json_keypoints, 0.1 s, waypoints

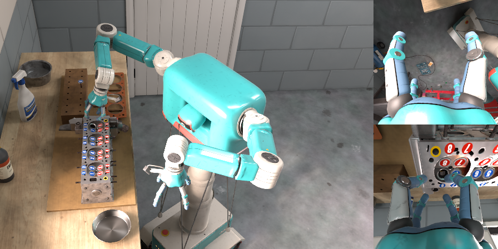R 388 -353 181, 27 -12 -95, 94 22 24, 48, tips 0 -31 123, 31 0 123, 0 31 123, -30 0 123. L 460 278 311, 0 0 -100, 0 -100 0, 126, tips 0 73 123, 73 0 123, 0 -73 123, -73 0 123. Base. Camera 1070 911 1441, -52 -52 -68, -75 66 8
{"right": {"points": [355.3, -338.0, 295.8, 355.8, -360.3, 173.0, 420.4, -344.9, 189.6], "thumb": [0.0, -30.7, 123.0], "index": [30.9, 0.0, 123.2], "middle": [0.0, 31.1, 123.0], "ring": [-30.4, 0.0, 123.3]}, "left": {"points": [460.7, 278.1, 430.8, 460.5, 204.9, 310.9, 460.3, 351.0, 310.7], "thumb": [0.0, 72.7, 123.1], "index": [72.8, 0.0, 123.1], "middle": [0.0, -72.8, 123.1], "ring": [-72.8, 0.0, 123.1]}, "base": [0.0, 0.0, 0.000]}

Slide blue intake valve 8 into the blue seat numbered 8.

{"right": {"points": [330.2, -427.1, 293.1, 321.5, -445.8, 170.0, 387.9, -430.6, 182.5], "thumb": [0.0, -29.9, 123.1], "index": [31.1, 0.0, 123.2], "middle": [0.0, 32.0, 123.7], "ring": [-30.7, 0.0, 123.2]}, "left": {"points": [460.1, 277.6, 431.1, 460.0, 204.5, 311.2, 459.9, 350.6, 311.1]}, "base": [1.3, 0.0, 0.000]}
